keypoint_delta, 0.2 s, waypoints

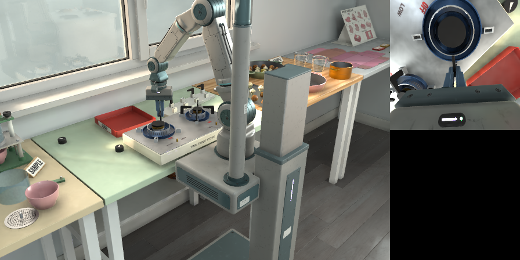R -161 687 1560, 0 100 -1, -100 0 4, 5. Base. Camera 795, -1 44 90, 100 1 0

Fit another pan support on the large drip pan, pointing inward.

R500507499496500501506500500 B500500500
